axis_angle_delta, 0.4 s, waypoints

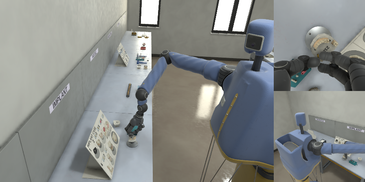R 685 -318 73, 27 -2 -96, 78 58 21, 0, tips 0 -10 158, 15 8 160, -15 7 159. Base. Camera 607 1045 1139, 3 -89 -45, -100 -6 4

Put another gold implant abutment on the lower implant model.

position: 0.0 0.0 0.0; gripper: 0.5; thumb: 0.0 -0.5 0.0; index: 0.0 0.5 0.0; middle: 0.0 0.6 0.0
base: 0.0 0.0 0.0
